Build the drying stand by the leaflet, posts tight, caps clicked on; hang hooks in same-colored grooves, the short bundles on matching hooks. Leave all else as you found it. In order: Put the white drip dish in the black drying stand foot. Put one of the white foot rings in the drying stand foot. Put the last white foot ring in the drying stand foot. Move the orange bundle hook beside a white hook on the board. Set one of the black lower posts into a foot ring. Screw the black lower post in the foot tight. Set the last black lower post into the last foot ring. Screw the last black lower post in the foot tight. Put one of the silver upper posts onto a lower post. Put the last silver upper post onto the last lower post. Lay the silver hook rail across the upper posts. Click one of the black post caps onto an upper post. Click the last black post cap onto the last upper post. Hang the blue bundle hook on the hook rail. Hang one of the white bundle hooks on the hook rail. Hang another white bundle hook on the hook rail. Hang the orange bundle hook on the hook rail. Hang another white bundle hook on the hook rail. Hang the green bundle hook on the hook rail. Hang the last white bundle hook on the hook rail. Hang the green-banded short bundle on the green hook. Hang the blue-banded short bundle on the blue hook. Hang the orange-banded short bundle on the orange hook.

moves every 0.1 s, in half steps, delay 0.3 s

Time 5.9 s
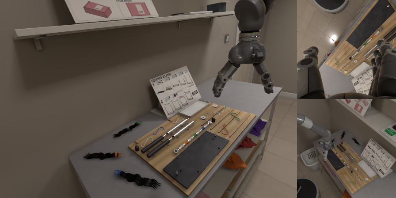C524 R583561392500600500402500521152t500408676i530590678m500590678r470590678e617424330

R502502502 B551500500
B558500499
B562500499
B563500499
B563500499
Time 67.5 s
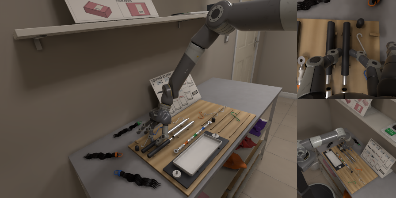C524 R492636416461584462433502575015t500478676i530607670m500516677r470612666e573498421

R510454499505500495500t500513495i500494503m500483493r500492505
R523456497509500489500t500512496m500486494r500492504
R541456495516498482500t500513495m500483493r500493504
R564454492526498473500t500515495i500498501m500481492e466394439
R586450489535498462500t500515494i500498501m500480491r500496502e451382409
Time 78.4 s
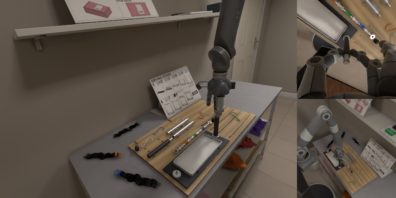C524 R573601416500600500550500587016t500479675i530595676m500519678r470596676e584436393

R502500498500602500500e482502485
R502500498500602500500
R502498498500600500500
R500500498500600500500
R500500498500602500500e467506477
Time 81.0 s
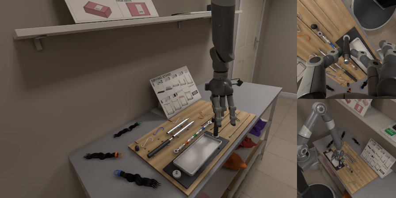C524 R573601416500600500510500400021t500477676i530595676m500521678r470596676e561442377

R502500500500398500500t500498500i500517491m500501500r500519489
R500500500500396500500i500517490m500501500r500520488
R500498500500396500500i500516489m500501500r500518488e544488532
R500498500500396500500i500514489r500511491
R500500500500398502500i500511492r500507494
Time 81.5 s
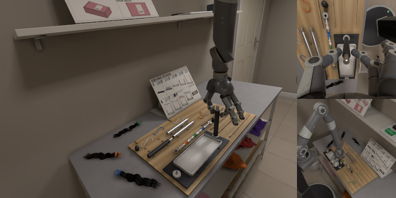C524 R573601416500600500577500436025t500475676i530607670m500523678r470608669e570438383

R500500500498398502500i500507495r500503497
R500500500500398500500r500503497
R500500500500398500500r500503497
R500500498500398500500i500500499r500503497
R500500500500398500500r500503497
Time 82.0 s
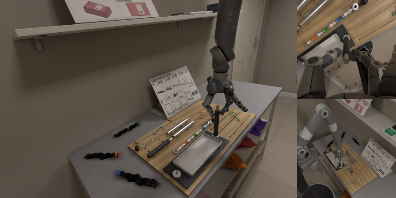C524 R573601416500600500591500541027t500474676i530624657m500524678r470620661e580436390

R502500500498398500500i500503497r500503497
R500498500498398500500r500503497
R500498500500398500500i500505496
R500500500500398500500i500505496r500505496
R500500500500398500500i500503497
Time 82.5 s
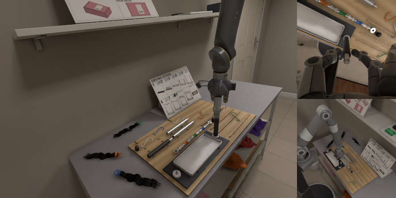C524 R573601416500600500514500599027t500474676i530621660m500524678r470616664e586436394

R500500500500398500500
R500500500500398500500r500505496
R502500500500398500500i500503497r500505496
R502500500500398500500
R500500500498398500500
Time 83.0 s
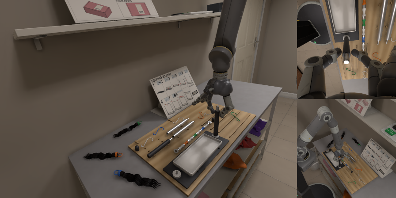C524 R573601416500600500431500572027t500474676i530623659m500524678r470620661e591436397

R500500500498398500500r500502498e536506521
R500500500500398500500
R500500500500398500500
R500500500500398500500
R500500500500398500500e536510521
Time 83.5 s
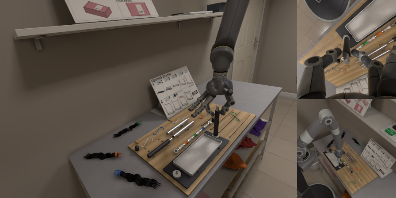C524 R573601416500600500402500480027t500474676i530623659m500524678r470623659e599437402

R500500500500398500500
R500500500500398502500
R500500500500398502500
R500500500500400500500
R500500500500406500500
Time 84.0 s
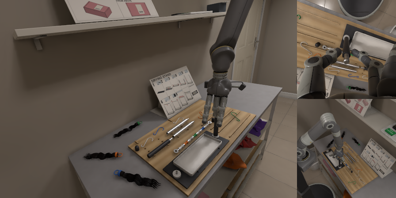C524 R573601416500600500474500404027t500474676i530623659m500524678r470623659e609440407

R500500500500440500500
R500500500500480500500
hold
hold
Rt500504500i500502498m500497500r500502498
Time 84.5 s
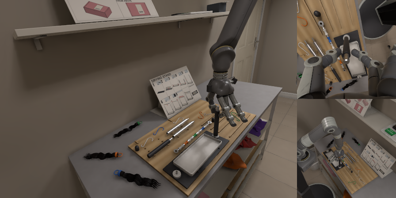C524 R573601416500600500539500408027t500474676i530623659m500524678r470623659e614442410

Rt500505500m500495500
Rt500505500m500495500
Rt500505500m500495500
Rt500502499m500497499
Rt500506498i500501499m500491497r500501499
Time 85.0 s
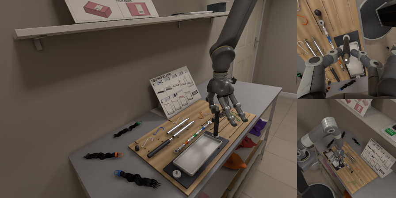C524 R573601416500600500538500408020t500477676i530622660m500520678r470622660e614442410

Rt500510496i500497503m500484494r500497503
Rt500512496i500493506m500482493r500493506
Rt500512496i500492507m500482493r500491507
Ri500492506r500491506
Ri500493505r500493505
R500500500500508500500r500494504
R500500500500520500500r500493505
R500500500500538500500i500501499r500495503
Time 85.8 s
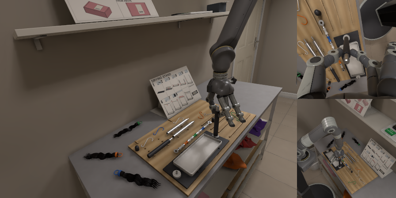C524 R573601416500600500538500408016t500479676i530609669m500519678r470610668e614442410

R500500500500560500500
R500500500500580500500i500502499r500502499e481492489
R500500500500594500500
R500500500500600500500
R500500500500602498500
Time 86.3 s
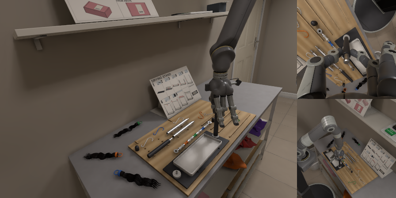C524 R573601416500600499483499401016t500479676i530605672m500519678r470602674e610440408

R500500500500604498500
R500500500500602500500e472492484
R500500500500602500500
R500500500500602500500
R500500500500602500500
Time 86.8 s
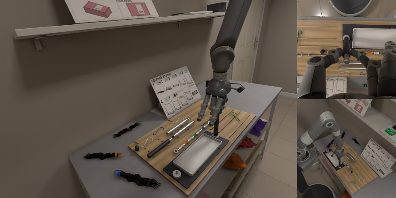C524 R573601416500600500413500452016t500479676i530608670m500519678r470606672e602438404

R500500500500602498500
R502500500500602498500
R502500500500602500500
R500500500500600500500
R502500500500600500500
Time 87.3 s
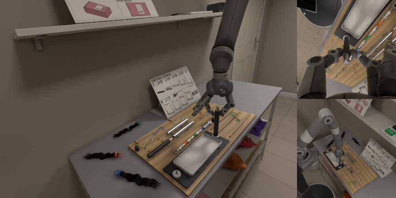C524 R573601416500600500417500556016t500479676i530608670m500519678r470606672e593436399

R502500500500602500500
R500500500500602500500
R500500500500600500500
R502500500500600500500
R502500500500602500500
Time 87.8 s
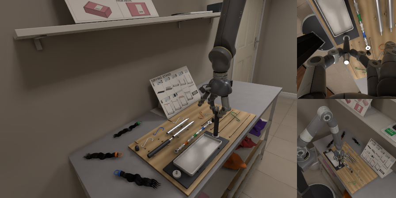C524 R573601416500600500492500600016t500479676i530608670m500519678r470606672e587436395

R500500500500602500500
R500500498500600500500e483500488
R500500498500600500500
R502500500500602500500
R500500500500602500500
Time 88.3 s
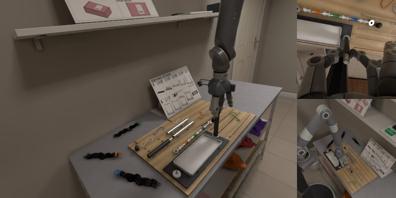C524 R573601416500600500585500553016t500479676i530608670m500519678r470606672e582436392

R500500498500600500500
R500500500500600500500
R500500500500602500500
R500500500500602498500e463508475
R500500500500602498500
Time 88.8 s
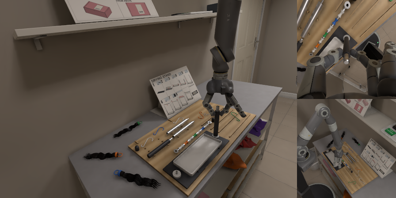C524 R573601416500600500594500467016t500479676i530608670m500519678r470606672e574438387

R500500500500600500500
R500500500500600500500
R500500500500596500500
R500500500500562500500
R500500500500522500500
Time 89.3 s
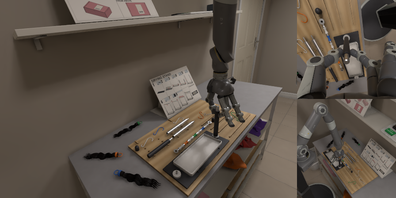C524 R573601416500600499514500401016t500479676i530608670m500519678r470606672e563441379

hold
hold
Rt500506498m500490497r500501499
R500500500500496498500t500501500m500499500r500501500
R500500500500492500500t500499500m500501500
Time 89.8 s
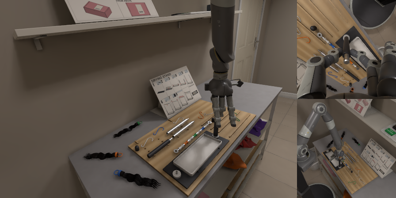C524 R573601416500600500495499400016t500479676i530608670m500519678r470606672e560443376

R500500500500484500500t500497500m500502500r500501499
R500500500500468500500t500496500m500503500
R500500500500450500500t500496500m500503500r500499501
R502500500500426500500i500502499r500501500
R500500500500406500500i500509494r500510493
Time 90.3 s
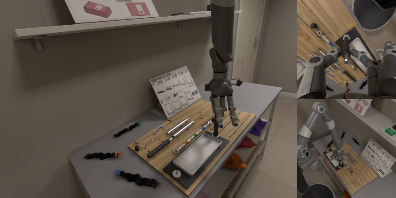C524 R573601416500600500510500401022t500476676i530608670m500521679r470605672e561442377

R500500500500398500500i500512491e548482533
R500500500500398502500i500510492r500515489
R500498500500398502500i500505496
R500498500500396500500i500506494
R500500500500398500500i500506495r500508493
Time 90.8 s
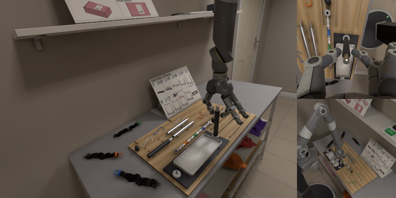C524 R573601416500600500583500444027t500473676i530618663m500524679r470613667e572438385

R500500500500398500500r500505496
R500500500500398500500r500505496
R500500500498398500500r500502498
R500500500498398500500
R500500500500398502500r500501499
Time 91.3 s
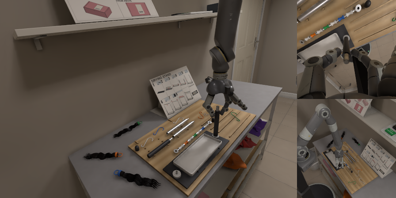C524 R573601416500600501591500541027t500473676i530625657m500524679r470624658e580437390

R502500500500398502500r500503497
R502498500500398500500r500503497
R500498500500398500500
R498500498500398500500r500503497
R500500500500398500500
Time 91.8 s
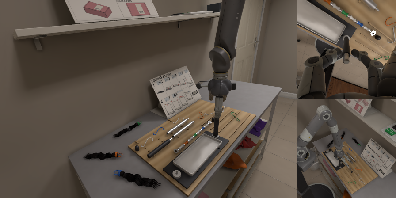C524 R573601416500600500504500600027t500473676i530625657m500524679r470622659e586436394

R502500500500398500500
R502500500500398500500
R500500500500398500500
R500500500500398500500
R500500500500398498500
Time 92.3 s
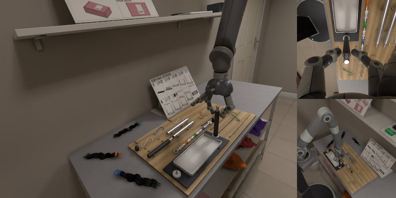C524 R573601416499600500418499557027t500473676i530625657m500524679r470622659e592436398

R500500500500398498500
R500500500500398500500
R500500500500398500500
R500500500500398500500
R500500500500398500500e541510526
